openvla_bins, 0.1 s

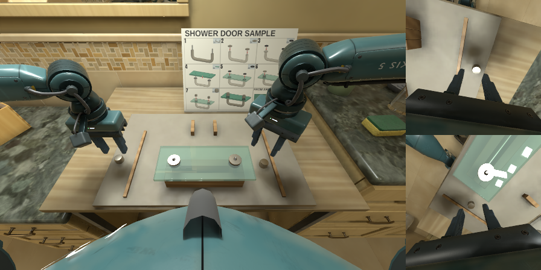R 156 27 420, 0 67 74, -78 -46 43, 42. L -248 38 465, 0 67 74, -100 0 1, 41. Base. Head 0 48. Camera 450, 0 -67 -74

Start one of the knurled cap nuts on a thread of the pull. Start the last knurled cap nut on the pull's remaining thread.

132 129 131 128 138 139 97 127 128 129 128 128 128 96 128 128 128 128 128
